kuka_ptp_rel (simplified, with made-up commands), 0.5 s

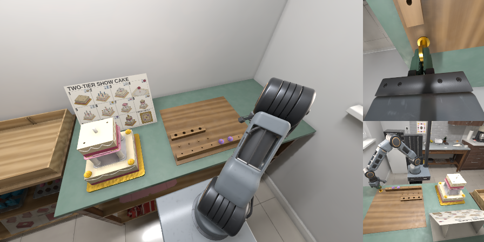R joints 54 34 99 0 48 -144, 337 -387 72, 0 0 -100, 100 -2 0, 5. Torso joints 457. Base. Camera 14 141 683, 63 -21 -75, -32 -95 0

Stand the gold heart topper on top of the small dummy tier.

PTP_REL {A1 -0.84, A2 -4.58, A3 0.77, A4 0.00, A5 3.79, A6 0.84}
GRIP(0.0)
